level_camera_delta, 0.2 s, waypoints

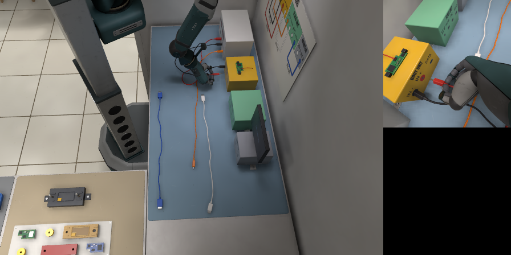R 114 1041 827, 61 61 50, 16 52 -84, 0, tips 18 35 106, 19 55 108, 7 45 63. Base. Camera 1076, 1 88 47, 100 -1 0

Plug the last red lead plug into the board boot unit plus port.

R504499508507506503501t501508496i501492495m500500500
